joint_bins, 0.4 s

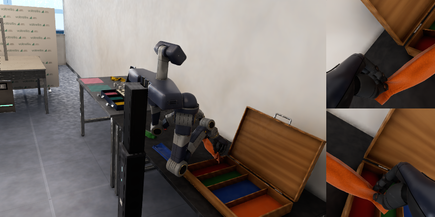R joints -55 4 33 124 -17 -92 24, 407 -115 997, 1 5 -100, 99 -14 1, 2, tips 15 34 125, 23 50 126, 5 51 125, -13 47 122, -28 49 109. L joints 27 18 -49 113 12 -87 11, 452 78 998, -1 -5 -100, -95 31 -1, 0, tips 16 -37 125, 21 -52 126, 4 -50 126, -12 -47 122, -27 -49 109. Torso joints 687. Base. Camera -549 -1272 1799, 40 85 -35, 91 -40 8

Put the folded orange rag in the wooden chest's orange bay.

128 128 128 128 128 128 128 0 128 128 128 128 128 128 128 128 128 128 128 128 128 128 128 128 128 128 128 128 128 128 0 128 128 128 128 128 128 128 128 128 128 128 128 128 128 128 128 126 116 77
